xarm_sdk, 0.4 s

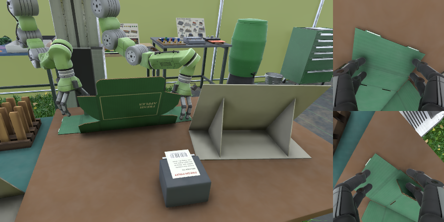R 439 62 47, 8 9 -99, -74 67 0, 80, tips 19 -48 147, 18 48 146, -18 49 147, -18 -48 146. L 454 522 21, 9 -20 -98, 90 43 -1, 104, tips 19 61 147, 18 -60 147, -18 -61 147, -18 60 147. Base. Camera 1344 322 486, -88 15 -45, 15 99 3
right.set_servo_cartesian([439.4, 61.9, 46.5, 179.8, 6.9, -132.1])
right.set_gripper_position(537)
right.move_thumb(18.6, -47.8, 146.7)
right.move_index(18.4, 47.9, 146.3)
right.move_middle(-18.4, 49.2, 146.6)
right.move_ring(-18.4, -47.7, 146.3)
left.set_servo_cartesian([454.3, 521.7, 21.0, -179.7, 12.5, 115.7])
left.set_gripper_position(703)
left.move_thumb(18.5, 60.5, 146.7)
left.move_index(18.4, -59.7, 146.7)
left.move_middle(-18.4, -60.8, 146.7)
left.move_ring(-18.4, 60.5, 147.0)
base.move(0.0, 0.0, 0.0)

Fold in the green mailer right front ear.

right.set_servo_cartesian([471.6, 114.7, 37.3, 180.0, 7.2, -154.2])
right.move_thumb(18.5, -47.9, 146.6)
right.move_index(18.4, 47.9, 146.2)
right.move_middle(-18.4, 47.4, 146.4)
left.set_servo_cartesian([454.0, 517.4, 2.8, -180.0, 14.0, 115.8])
left.set_gripper_position(603)
left.move_thumb(19.5, 53.2, 147.7)
left.move_index(18.4, -32.0, 149.0)
left.move_middle(-18.4, -61.2, 146.4)
left.move_ring(-18.4, 61.1, 146.2)
